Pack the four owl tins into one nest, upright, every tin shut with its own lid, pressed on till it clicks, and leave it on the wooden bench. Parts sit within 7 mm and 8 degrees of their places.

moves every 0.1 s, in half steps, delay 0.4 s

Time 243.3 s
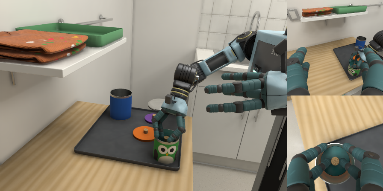C524 R522601404473584453414500551030t519477631i519523631m481519630r481481629e562575499 L541541358418527550553505585112t519566631i519434631m481434631r481566631e637583333

Rm500497502r500504502
Rm500495502r500505502
Rm500494501r500502500
Rm500498500r500499500
Rm500501499
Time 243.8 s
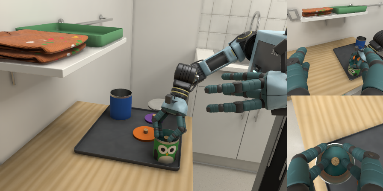C524 R522601404473584453414500551030t519477631i519523631m481521630r481480630e562575499 L542541358418527550553505585112t519566631i519434631m481434631r481566631e637583333

Rm500504498r500498499
Rm500504499
R502496501m500502500r500499500
R502478501
R503460505m500500502
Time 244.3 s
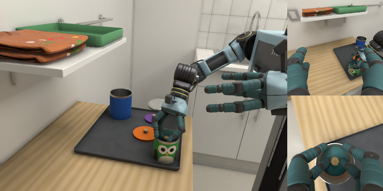C524 R522601404473584453414500551030t519477631i519523631m481517630r481482630e562575499 L541541358418527550553505585112t519566631i519434631m481434631r481566631e637583333

R500446519496502499500m500500501r500500501
R500446540492502498500
R497458575485506495500
R496476610479510493500e529526601
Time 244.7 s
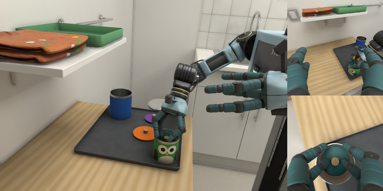C524 R522600404473584453414500551030t519477631i519523631m481520630r481481630e561575499 L541541358418527550553505585112t519566631i519434631m481434631r481566631e637583333

R495494635477516493500e549536625
R495508647477522493500e567536633
R496520650480530496500
R496528650485536500500
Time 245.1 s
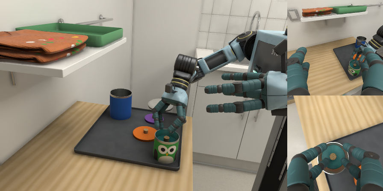C524 R521593408473583451414503551030t519477631i519523631m481520631r481480631e560574503 L542541357418527550553505585112t519566631i519434631m481434631r481566631e637583333

R498534646491542503500
R498538644498546508500
R500540639504548514500
R502540631508546515500
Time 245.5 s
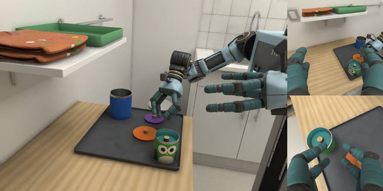C524 R520593432469577444422513561030t519477631i519523631m481520631r481481631e572580528 L541541358418527550553505585112t519566631i519434631m481434631r481566631e637583333

R502538618511544518500
R502536606512538516500
R503534583510530514500
R501528561509522511500
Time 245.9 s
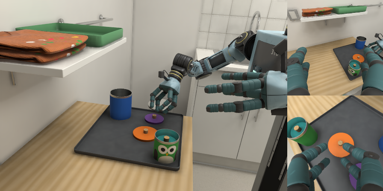C524 R519599454453574451438512577030t519477631i519523631m481520631r481481631e586579544 L542541358418527550553505585112t519566631i519434631m481434631r481566631e637583333

R501520536
hold
R502504507
hold
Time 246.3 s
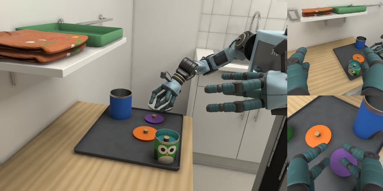C524 R518604470439571466454503589030t519477631i519523631m481520631r481481631e595576552 L542541358418527550553505585112t519566631i519434631m481434631r481566631e637583333

hold
hold
R492506498m500503500r500496500
R485514493
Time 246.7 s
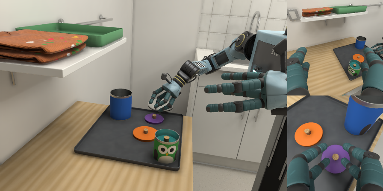C524 R518606473436571470457500590030t519477631i519523631m481520631r481481631e596576552 L541541358418527550553505585112t519566631i519434631m481434631r481566631e637583333

R482528492
R483540495
R490540497
R496536499
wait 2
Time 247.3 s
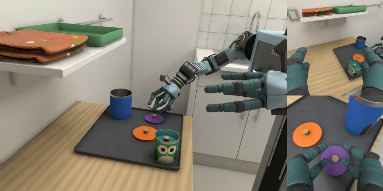C524 R516608472436571470457500590030t519477631i519523631m481523631r481477631e595577551 L541541358418527550553505585112t519566631i519434631m481434631r481566631e637583333

R502504501
hold
hold
hold
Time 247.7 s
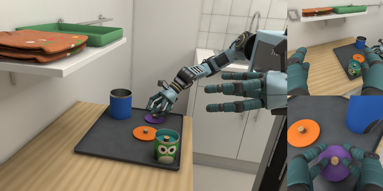C524 R515614472436571470457500590030t519477631i519523631m481523631r481477631e596579549 L541541358418527550553505585112t519566631i519434631m481434631r481566631e637583333

Rm500493501r500507501
Rm500486496r500514496
Rm500486496r500514496
Rm500486495r500514495
Rm500487495r500513495
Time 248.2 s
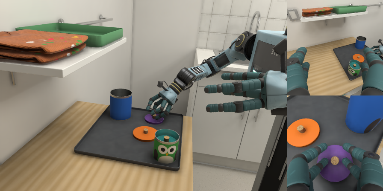C524 R515614472436571470457500590030t519477631i519523631m481522631r481477631e596579549 L541541358418527550553505585112t519566631i519434631m481434631r481566631e637583333

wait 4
R503484499
R503468490
R505446470500492500500
R507432444500484500500e462508473
R509422419500474500500e448512460
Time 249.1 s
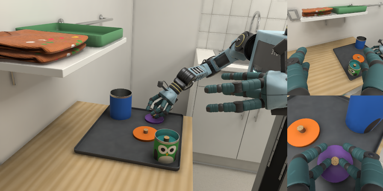C524 R515614472436571470457500590030t519477631i519523631m481515630r481485630e596579549 L541541358418527550553505585112t519566631i519434631m481434631r481566631e637583333

R513420401500466500500
R514422389499458502500
R514426383499454502500
R515432379497454501500
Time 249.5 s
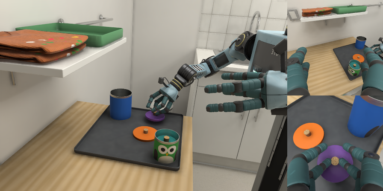C524 R515607467438571467453500588030t519477631i519523631m481515630r481485630e591580546 L542541358417527550553505585112t519566631i519434631m481434631r481566631e637583333

R516440377498456499500
R516452383498460499500
R515466394500468500500
R512480416500476500500
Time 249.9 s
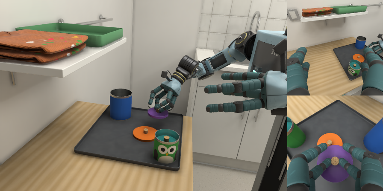C524 R518595449446571455436499577030t519477631i519523631m481515630r481485630e580581537 L541541358417527550553505585112t519566631i519434631m481434631r481566631e637583333

R509490438500484500500
R505496464
R505498483
hold
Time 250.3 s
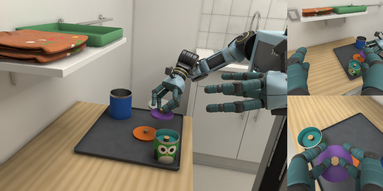C524 R520588431456571445422500562030t519477631i519523631m481515630r481485630e570580525 L541541358417527550553505585112t519566631i519434631m481434631r481566631e637583333

hold
hold
R503496484
R503494463e491506463
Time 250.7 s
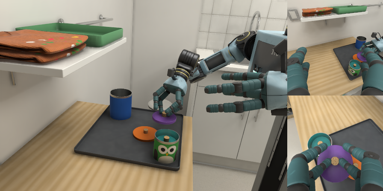C524 R521588425459571443419500558030t519477631i519523631m481515630r481485630e569579522 L541541358418527550553505585112t519566631i519434631m481434631r481566631e637583333

R505498437
R506506416
R508514410
R508520416
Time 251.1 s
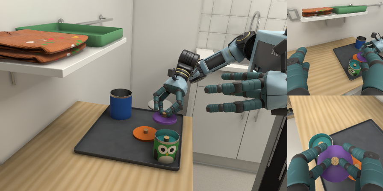C524 R521587424459571443419500558030t519477631i519523631m481515630r481485630e569579521 L542541358418527550553505585112t519566631i519434631m481434631r481566631e637583333

R506526441
R505528466
R505528485
R504526495
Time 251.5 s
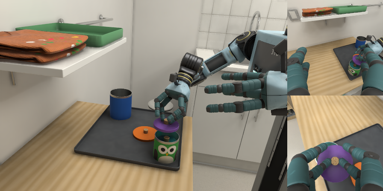C524 R522589411459571443419500558030t519477631i519523631m481515630r481485630e566580511 L541541357417527550553505585112t519566631i519434631m481434631r481566631e637583333

hold
R501510503
R501504503
hold
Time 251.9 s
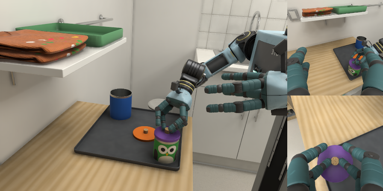C524 R522593405459571443419500558030t519477631i519523631m481515630r481485630e566581505 L541541358418527550553505585112t519566631i519434631m481434631r481566631e637583333

hold
R499508502
R500516500
R500520500
R500524500500500500500
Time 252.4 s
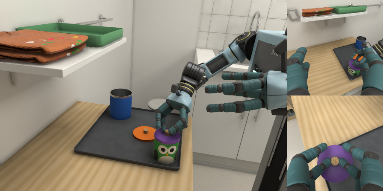C524 R522594405459571443419500558030t519477631i519523631m481515630r481485630e566581505 L542541358418527550553505585112t519566631i519434631m481434631r481566631e637583333

R498526499
R498528499
R498528499
hold
hold
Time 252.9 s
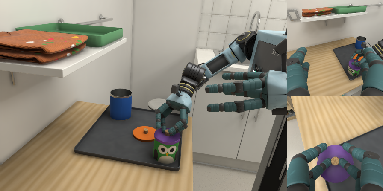C524 R522595405459570442419500558030t519477631i519523631m481515629r481486629e566581505 L542541358417527550553505585112t519566631i519434631m481434631r481566631e637583333

R499510502e505508497
R501494504
R499480508
R499462516
R494444538497504501500
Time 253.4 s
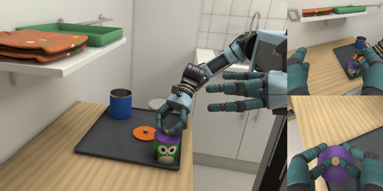C524 R522595405458570442419499558030t519477631i519523631m481515629r481486629e567582505 L542541358417527550553505585112t519566631i519434631m481434631r481566631e637583333

R493430563497508501500r500513495
R487422588500514500500
R481416607500518500500e494476557
R476414621500522500500e497474562
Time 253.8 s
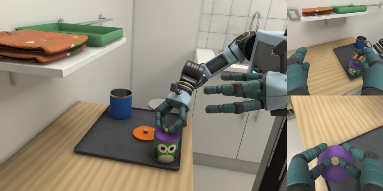C524 R522591406459571443419500558030t519477631i519523631m481515630r481485630e566581506 L541541357418527550553505585112t519566631i519434631m481434631r481566631e637583333

R476416627500524500500e500474565
R478418627500526500500e502470566
R479420626502524501500e503468562
R481428613502520501500
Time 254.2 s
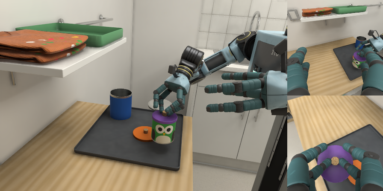C524 R519579421454570446424500565030t519477631i519523631m481515630r481485630e565577515 L541541358418527550553505585112t519566631i519434631m481434631r481566631e637583333

R483440600502516501500
R486454577500512500500
R491466556500508500500
R495478534
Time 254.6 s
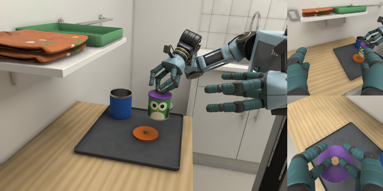C524 R515567440448570452432500574030t519477631i519523631m481515630r481485630e565573525 L542541358418527550553505585112t519566631i519434631m481434631r481566631e637583333

hold
R501494509500502500500
hold
hold
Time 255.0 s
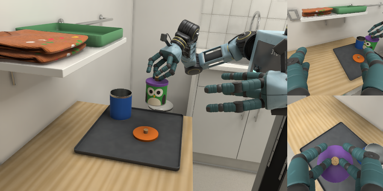C524 R513561450445570454436500577030t519477631i519523631m481515630r481485630e566570530 L541541358418527550553505585112t519566631i519434631m481434631r481566631e637583333

hold
R491502516
R478506531
R457504556
R441502574
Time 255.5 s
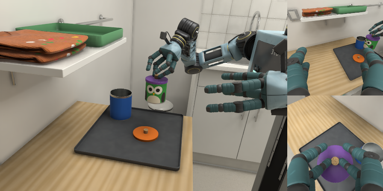C524 R512560451445570455437500578030t519477631i519523631m481515630r481485630e566570530 L541541358418527550553505585112t519566631i519434631m481434631r481566631e637583333

R427496586e512490529
R417494589e508488521
R410492587e498484512
R403494580e491480503
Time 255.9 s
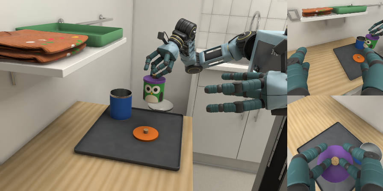C524 R508561455445570455437500577030t519477631i519523631m481515630r481485630e568569534 L541541358418527550553505585112t519566631i519434631m481434631r481566631e637583333

R398500568e482480492
R399508554e474478481
R414520533e476488476
R434532517
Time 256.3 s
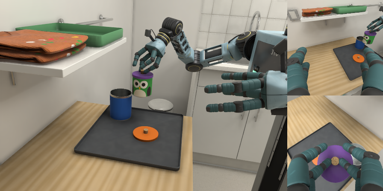C524 R495560469446571455437501577030t519477631i519523631m481515630r481485630e568567537 L541541358418527550553505585112t519566631i519434631m481434631r481566631e637583333

R461548504
R481562500
R494574500
R499580502
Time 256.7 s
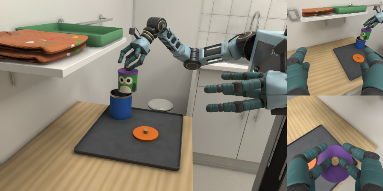C524 R480562476446571455437501577030t519477631i519523631m481515630r481485630e565565534 L541541358417527550553505585112t519566631i519434631m481434631r481566631e637583333

R502582501
R502584501
R504582499
R504578501
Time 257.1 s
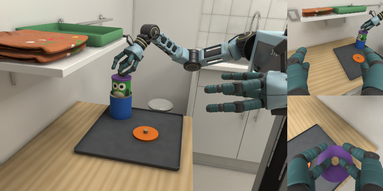C524 R476570476445571455437501577030t519477631i519523631m481515630r481485630e566567533 L541541358418527550553505585112t519566631i519434631m481434631r481566631e637583333

R504566501
R504552501e513522492
R502534501
hold
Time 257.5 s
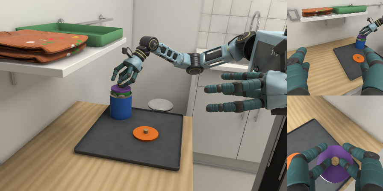C524 R476583476445570455437500578030t519477631i519523631m481515630r481485630e570572534 L541541358418527550553505585112t519566631i519434631m481434631r481566631e637583333

hold
hold
hold
Rm500505500r500495500
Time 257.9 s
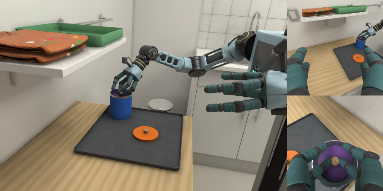C524 R476592476445570455437500577030t519477631i519523631m481515630r481485630e572575534 L541541358418527550553505585112t519566631i519434631m481434631r481566631e637583333

Rm500508500r500492500
Rm500507499r500493499
Rm500506499r500494499
Rr500499500
